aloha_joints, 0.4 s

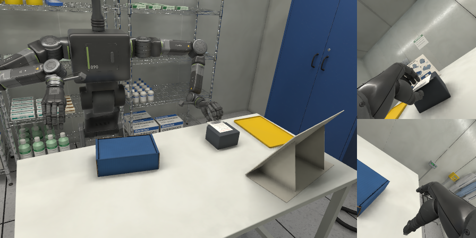R joints 58 58 -60 137 28 -90 74, 431 -211 179, 26 -2 -97, 96 -10 26, 96, tips 15 -12 123, 21 101 126, 4 106 126, -13 107 122, -28 101 104. L joints 84 91 -139 109 -74 -62 156, 402 483 82, 81 8 -58, -57 -5 -82, 25, tips 15 -27 124, 21 -67 125, 4 -67 126, -12 -67 122, -28 -70 109. Torso joints 348. Base. Camera 1394 -168 658, -81 37 -45, 39 92 6
[1.460, 1.590, -2.430, 1.898, -1.295, -1.074, 2.718, 0.26, 0.015, -0.027, 0.124, 0.021, -0.067, 0.125, 0.004, -0.067, 0.126, -0.012, -0.067, 0.122, -0.028, -0.070, 0.109, 1.013, 1.006, -1.055, 2.395, 0.497, -1.575, 1.288, 1.00, 0.015, -0.012, 0.123, 0.021, 0.101, 0.126, 0.004, 0.106, 0.126, -0.013, 0.107, 0.122, -0.028, 0.101, 0.104, 0.348, 0.000, 0.000, 0.000]

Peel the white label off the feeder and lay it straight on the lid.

[1.460, 1.591, -2.430, 1.900, -1.292, -1.074, 2.713, 0.16, 0.015, -0.032, 0.124, 0.021, -0.061, 0.126, 0.004, -0.061, 0.126, -0.012, -0.061, 0.122, -0.028, -0.064, 0.109, 1.013, 1.006, -1.055, 2.395, 0.497, -1.574, 1.288, 1.00, 0.015, -0.012, 0.124, 0.021, 0.105, 0.124, 0.004, 0.106, 0.125, -0.013, 0.107, 0.122, -0.028, 0.104, 0.103, 0.348, 0.000, 0.000, 0.000]
